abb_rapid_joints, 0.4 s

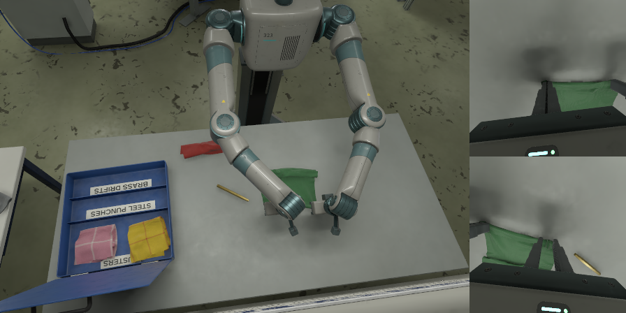R joints 83 7 -91 46 96 -95 38, 715 -76 921, -26 0 -96, 1 -100 -1, 26. L joints 80 7 -86 40 90 -98 34, 721 99 902, -29 0 -96, 1 -100 0, 2. Torso joints 752. Base. Camera 1030 -316 2045, -45 8 -89, 11 99 4
T_ROB_R: MoveAbsJ [82.9,7.2,-90.9,45.6,95.6,-95.4,37.8], vmax, fine, tool0;
T_ROB_R: g_MoveTo 26.5;
T_ROB_L: MoveAbsJ [79.8,6.7,-85.9,40.2,90.5,-97.8,34.0], vmax, fine, tool0;
T_ROB_L: g_MoveTo 1.6;
Set_torso [751.6];
Set_base [0.0,0.0,0.0];

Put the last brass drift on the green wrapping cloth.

T_ROB_R: MoveAbsJ [85.5,20.4,-90.6,70.4,92.2,-92.2,33.5], vmax, fine, tool0;
T_ROB_R: g_MoveTo 34.1;
T_ROB_L: MoveAbsJ [79.7,6.8,-85.9,40.2,90.5,-97.6,34.1], vmax, fine, tool0;
T_ROB_L: g_MoveTo 0.0;
Set_base [0.0,0.1,0.0];
